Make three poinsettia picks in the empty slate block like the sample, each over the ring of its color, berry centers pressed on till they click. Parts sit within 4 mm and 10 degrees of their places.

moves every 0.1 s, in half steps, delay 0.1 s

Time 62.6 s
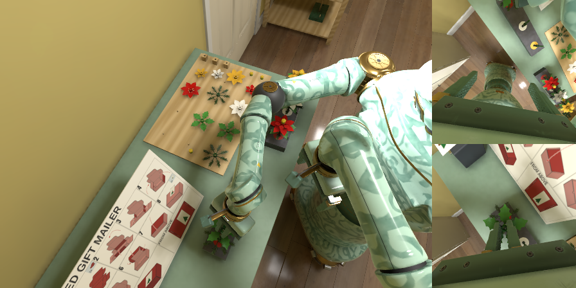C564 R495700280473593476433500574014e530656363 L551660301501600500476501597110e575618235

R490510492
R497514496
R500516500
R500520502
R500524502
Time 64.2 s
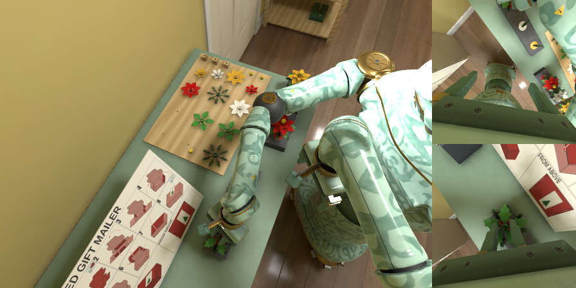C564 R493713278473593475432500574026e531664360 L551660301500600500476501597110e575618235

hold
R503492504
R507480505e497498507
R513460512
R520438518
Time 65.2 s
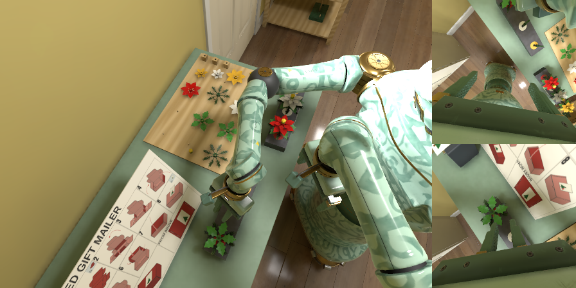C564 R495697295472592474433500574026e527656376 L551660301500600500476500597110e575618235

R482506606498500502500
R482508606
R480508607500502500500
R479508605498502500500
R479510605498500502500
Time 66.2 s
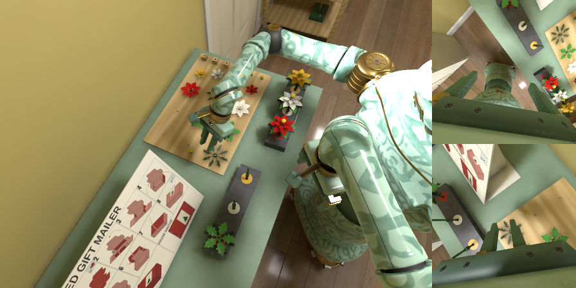C564 R483702351469590471433500574026e538662425 L551660301500600500476500597110e575618235

R481518602498502502500
R481518602498502502500
R481518602498500502500
R483520602498500502500
R483522602
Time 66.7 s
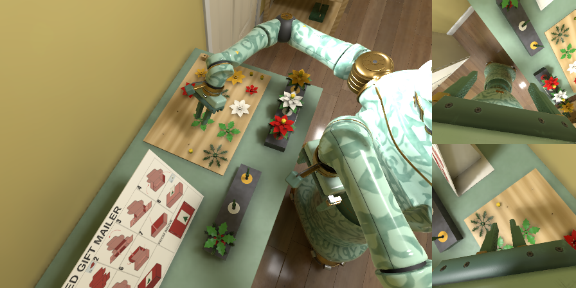C564 R478707379466589469433500575026e551664440 L551660301500600500476500597110e575618235

R481522602498502502500
R480524600
R482526600498500502500
R482526600498500502500
R482526600498502502500
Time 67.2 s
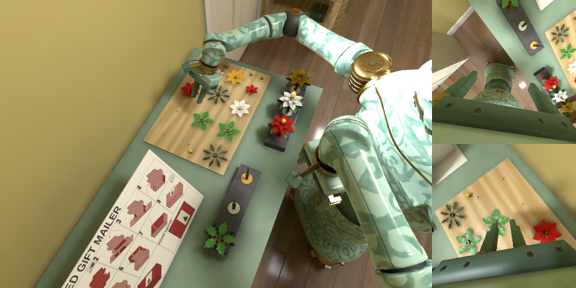C564 R472714407465588468434501575026e559665447 L551660301500600500476500597110e575618235

R482528600
R483530595498500502500
R484526587498500502500
R488520570
R492514549500502502500
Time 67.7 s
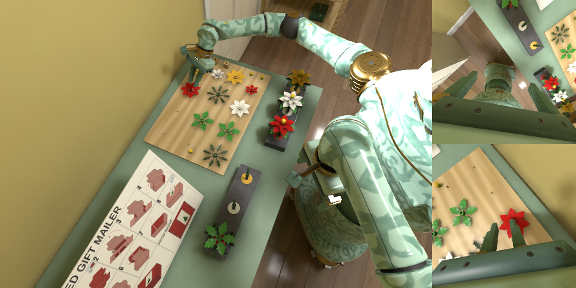C564 R467721430463587467434501575026e559667447 L551660301500600500476500597110e575618235

R495508526
hold
hold
hold
hold
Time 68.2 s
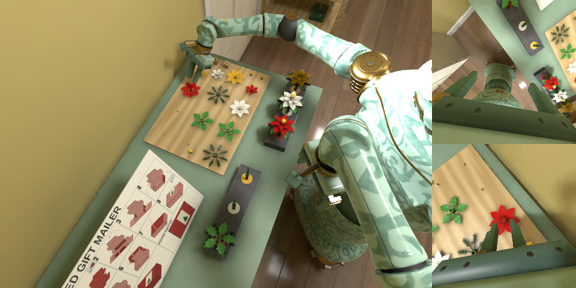C564 R466723437462587467435500576026e558668446 L551660301500600500476501597110e575618235

R497508495
R492518489
R486528483
R484532481
R488530484
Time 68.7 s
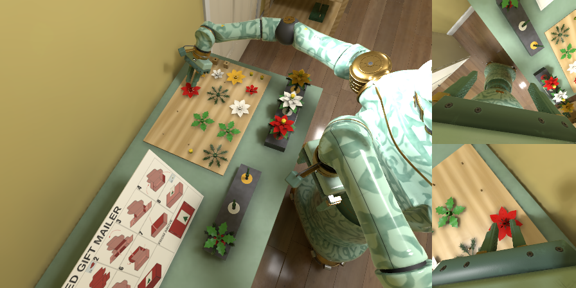C564 R464728434462587467435501576026e556670444 L551660301500600500476501597110e575618235

R494522493
R497516496
R500514500
R502510500
hold
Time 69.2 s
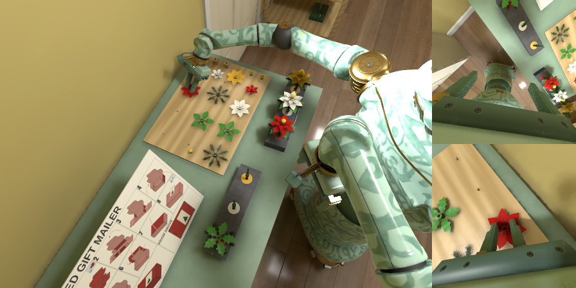C564 R462734433462587467435500576026e553673441 L551660301500600500476501597110e575618235

hold
R500500500500500500496
hold
hold
R502500500500500500496
hold
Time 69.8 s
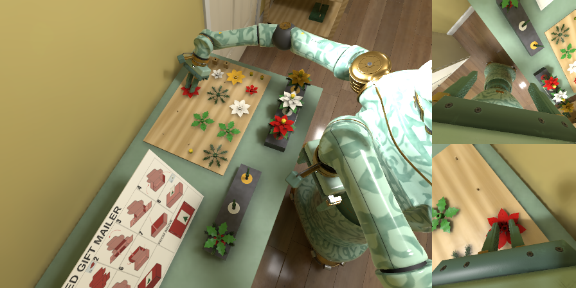C564 R462734433462586467435500576022e553673441 L551660301500600500476501597110e575618235

R502500500500500500496
hold
R500500500500500500496
hold
R500500500500500500496
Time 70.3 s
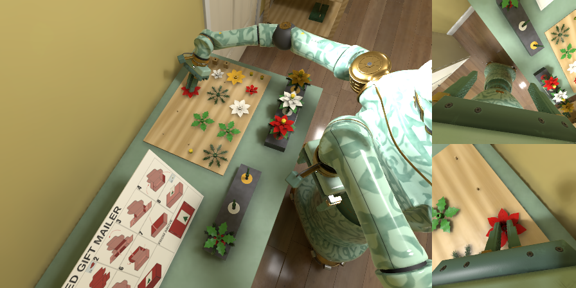C564 R462734433462586467435500576014e554673441 L551660301500600500476501597110e575618235

R500498500
R500488500
R502476498
R503458493
R505446485
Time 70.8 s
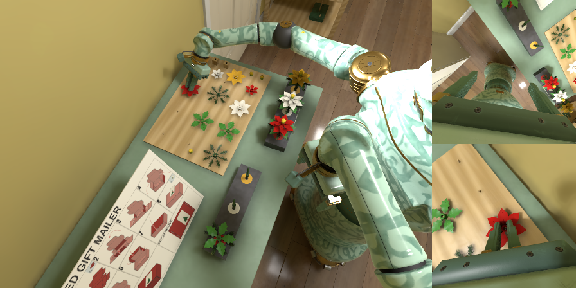C564 R462731432462586467435500576014e554672442 L551660301501600500476501597110e575618235

R513444456
R521448426
R526452409500498500500
R527458404
R528462402
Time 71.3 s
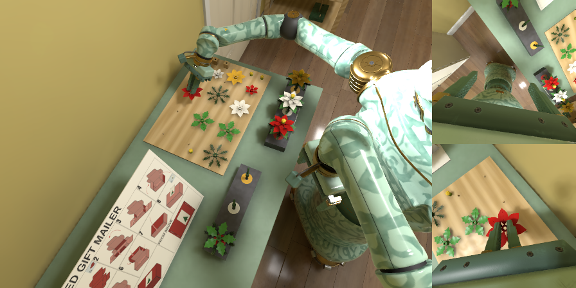C564 R467717416462587468435499576014e558667446 L551660301501600500476501597110e575618235

R528464400e496486499
R528466400
R528468400
R528470400
R528472400
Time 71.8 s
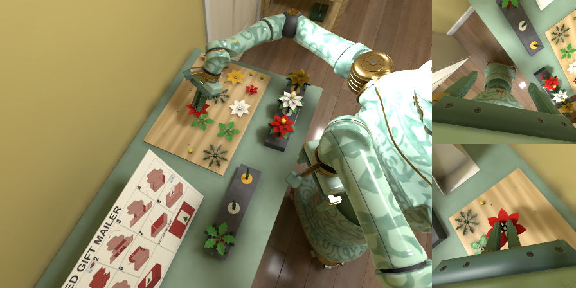C564 R475708389462587467434500576014e557664446 L551660301501600500476501597110e575618235

R529474398
R529476396
R529478398
R529482398
R529482398500498500500
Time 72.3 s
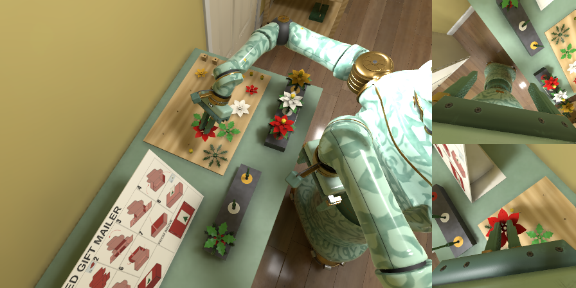C564 R483702361462587467434500575014e548664437 L551660301501600499476501597110e575618235

R529484398e455488442
R529486396
R531488395
R531492397
R531494397
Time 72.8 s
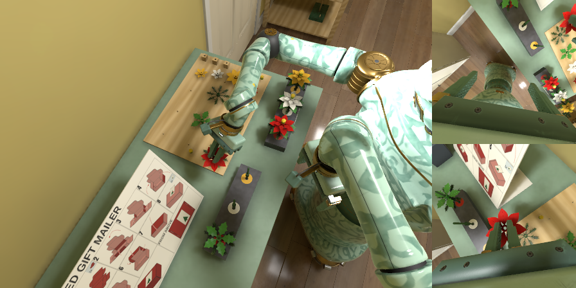C564 R491699333463587467434500575014e536662420 L551660301501600499476501597110e575618235

R529494396
R529496398
R531500397
R531502397
R529504404498498502500
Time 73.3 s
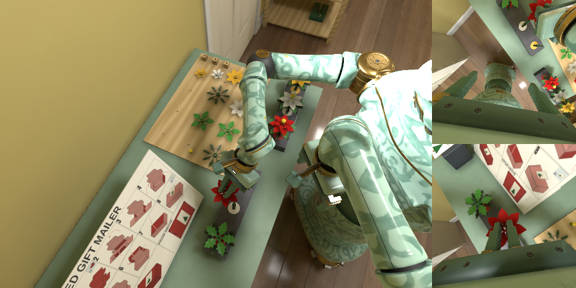C564 R499698305463587467434500575014e528661396 L551660301501600499476501597110e575618235

R525504415
R520502439
R513500463500500500500
R505498485
R501498496
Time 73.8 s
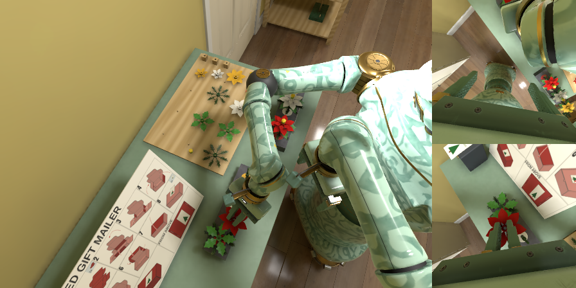C564 R504699288463587467433500575014e527660378 L551660301500600500476501597110e575618235

hold
hold
R492500493
R480500482
R467500468
R457500460
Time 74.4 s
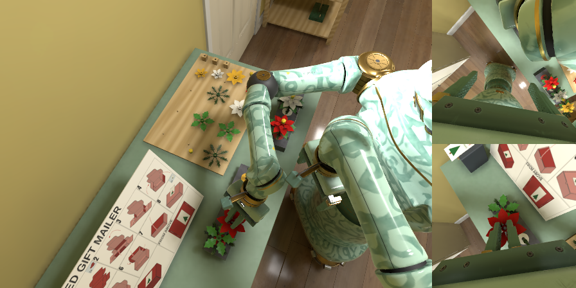C564 R502699286463587467433500575014e527660375 L551660301500600500476501597110e575618235

R462502465
R472504475
R485508487
R495514495
R500516498
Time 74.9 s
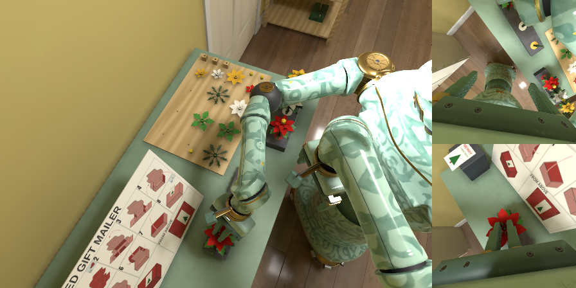C564 R493701278463587467433500575014e529661366 L551660301500600500476501597110e575618235

R500518500
R500526502
R500532502
R500526502
R500518502
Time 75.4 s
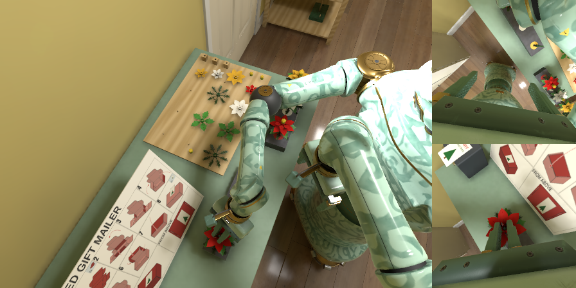C564 R493707278463587467433500575014e529665366 L551660301500600500476501597110e575618235

R502508502
hold
hold
R500498500
R500498500500500500511
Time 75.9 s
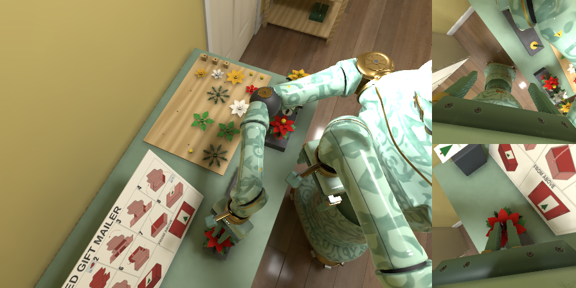C564 R493710278463587467433500575014e529666366 L551660301500600500476501597110e575618235

hold
hold
hold
R502498502
R507488505
R512474510
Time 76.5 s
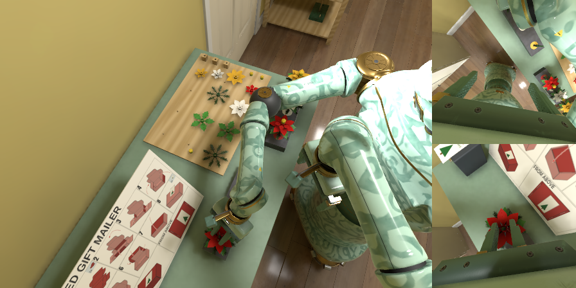C564 R493710278463587467433500575025e529666366 L551660301500600500476501597110e575618235

R520452518
R529436531500500500497
R526440556500496500496
R519458580500492500500
R510480598500488500500
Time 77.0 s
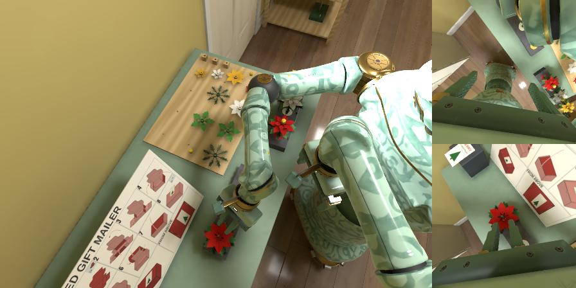C564 R498698285462586466433500574021e527659375 L551660301500600500476500597110e575618235

R506496605502486498500
R504504605502486498500
R506506605500486498500
R508510607500486500500
R511510608502488500500
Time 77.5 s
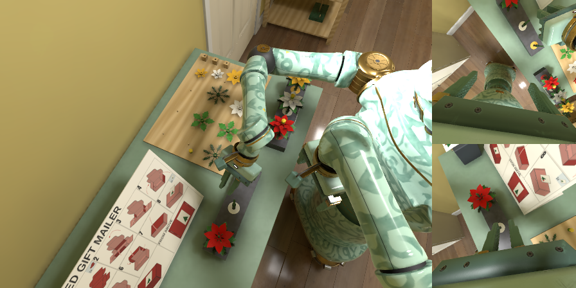C564 R500696313467586462424500565021e529660404 L551660301500600500476500597110e575618235

R512512606502488498500
R514514605502486498500
R516514605500486500500
R516514607500488500500
R518518606502488500500
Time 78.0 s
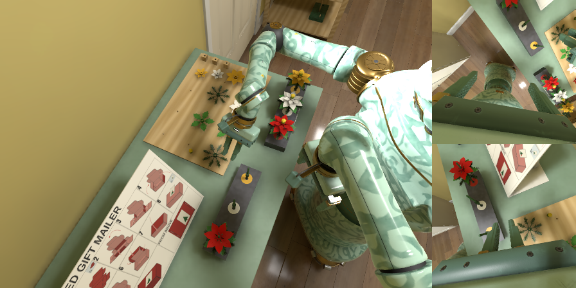C564 R503699341472586458417500556021e542663431 L551660301501600500476500597110e575618235

R522518602502488498500
R523520601500488498500
R523520601500488500500
R524520603500488500500
R525522601502488500500
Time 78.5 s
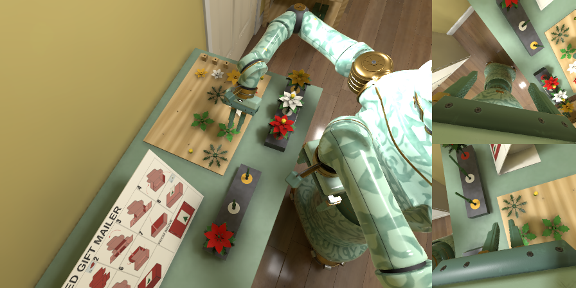C564 R508704369477586455411500546021e564662451 L551660301501600500476500597110e575618235

R529524600502488500500
R531524598500488500500
R531524598500488500500
R531526598502488500500
R533528597502488498500
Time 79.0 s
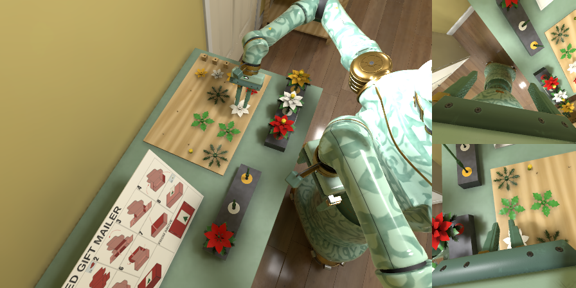C564 R516711396481586453407500536021e587657460 L551660301501600500476500597110e575618235

R535528597500488498500e553490507
R537528596500488500500
R536528595502488500500
R535528587502490500500
R531526577502490500500
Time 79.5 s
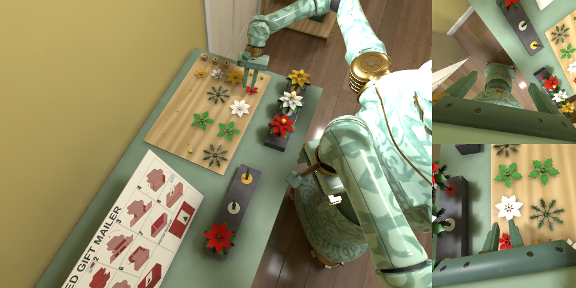C564 R525719423487586451403500526021e600653462 L551660301500600500476500597110e575618235

R525520558502492500500
R515510534
R507504515500498500500
hold
R500500500
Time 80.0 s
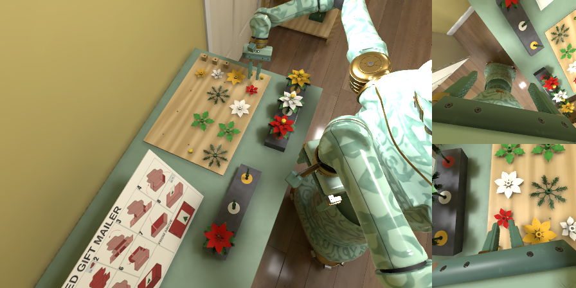C564 R530723436490587451402500520021e603651462 L551660301500600500476501597110e575618235

hold
hold
R500508492
R498518482
R496528472
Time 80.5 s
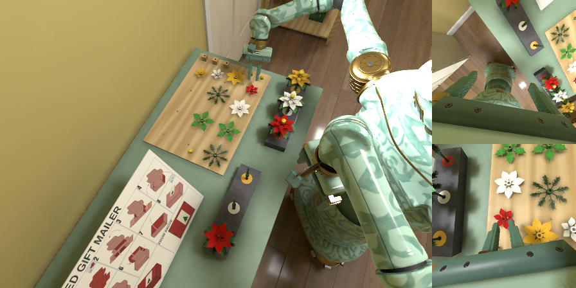C564 R530724435490587451402500520021e603652462 L551660301500600500476501597110e575618235

R495534468
R497530476
R499522488
R501518496
R502516500
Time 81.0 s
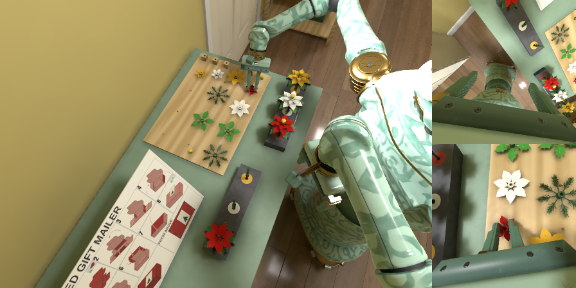C564 R529732429490587451402500520021e599653462 L551660301500600500476501597110e575618235

R502510500
hold
hold
R500502500502500500496
hold
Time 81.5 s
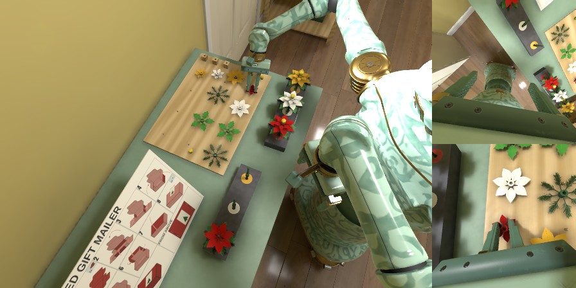C564 R529734429490586451402500520021e598654462 L551660301500600500476501597110e575618235

R500502500500500500500
R502502500500500500496
hold
R502502502500500498496
hold
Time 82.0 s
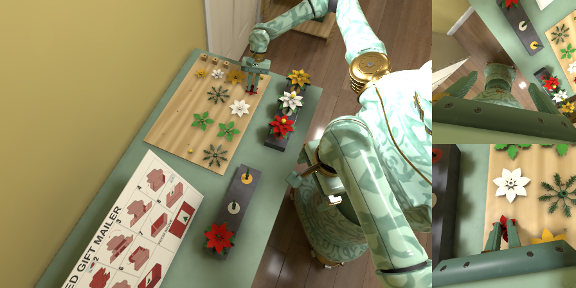C564 R529734429489587451402499520014e599654462 L551660301500600500476501597110e575618235

R500502502500500500496
R500500502
R500492502
R500480500e508500500
R501462494e515500501
R497450486
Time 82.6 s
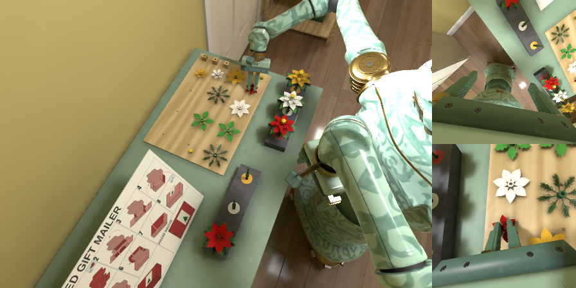C564 R529732429490587451402500520014e599654462 L551660301501600500476501597110e575618235

R487446460500502500500
R479448431500504498500
R474454414500506500500
R472460408498506500500
R472464404498506500500
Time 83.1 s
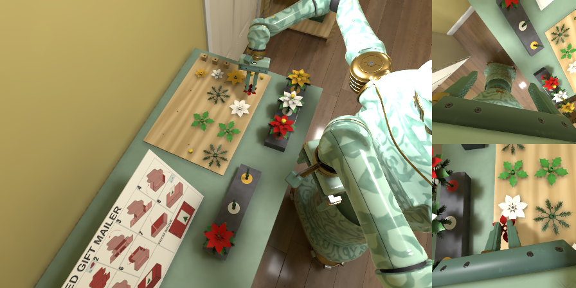C564 R525720418489587452403500522014e598653462 L551660301501600500476501597110e575618235

R472466404498506500500
R473466403500506500500
R473468403500506500500
R473470401498506502500
R475472403498506502500
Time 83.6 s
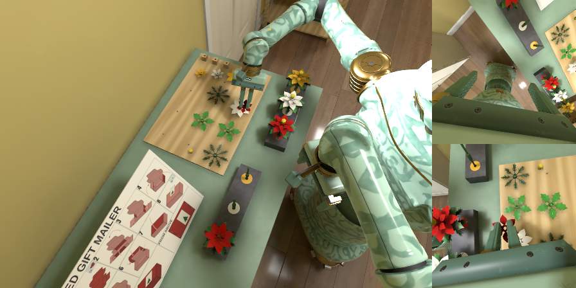C564 R517710390486587453404500528014e582658459 L551660301500600499476501597110e575618235

R477474403500506500500
R477476401500506500500e415514457
R477478399498506500500
R477478401498506500500
R479480400500506500500
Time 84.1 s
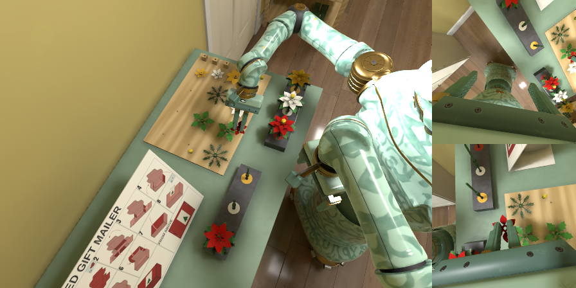C564 R511703363484587453406500533014e560663448 L551660301500600499476501597110e575618235

R478482398500506502500
R480486398498506502500
R482488397498506500500
R483492399500506500500
R483494399500506502500
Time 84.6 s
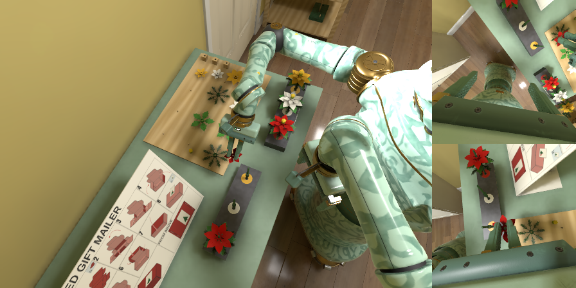C564 R505699335481587454408500539014e540664427 L551660301500600499476501597110e575618235

R485496399498506502500
R485498399498506500500
R484500397500506500500
R487502399500506502500
R488504406498506502500
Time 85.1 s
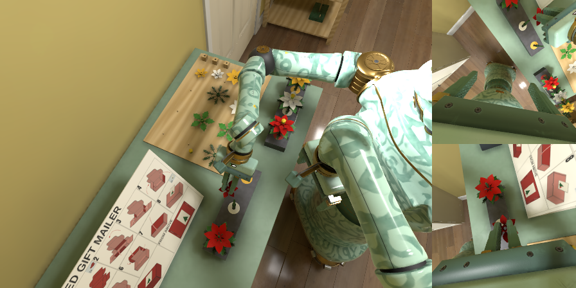C564 R501698307479587455410500544014e529663400 L551660301500600499476501597110e575618235

R491506418498506502500
R492504442
R495502466500502500500
R497500486
hold
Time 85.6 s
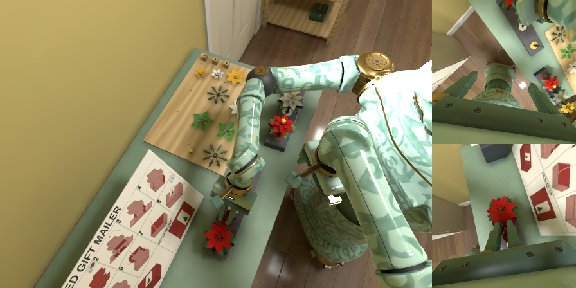C564 R498700288476587456412500547014e527663381 L551660301500600500476501597110e575618235

hold
hold
hold
R496500489500498500500
R489500476500494500500
R483498461500490500500
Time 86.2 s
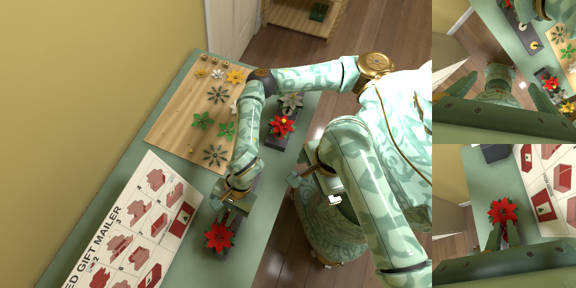C564 R498700286477587456412500547014e527663380 L551660301500600500476501597110e575618235

R480498453498488500500
R484504464498492502500
R492510481500496502500
R497514495
R500516498
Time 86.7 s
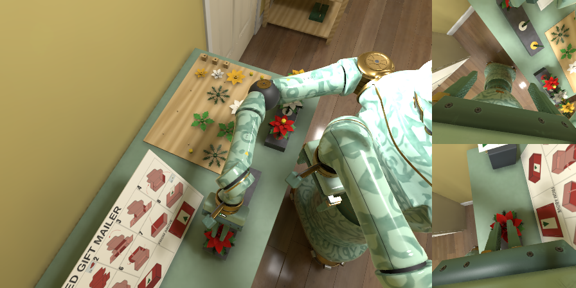C564 R494701277480587455408500540014e528663370 L551660301500600500476501597110e575618235

R500518500
R500520502
R500520502
R500516502
hold
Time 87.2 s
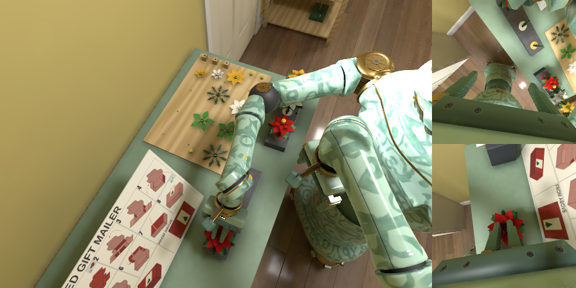C564 R493706277480587455408500540014e528666370 L551660301500600500476501597110e575618235

hold
hold
hold
R502500500500500500510
hold
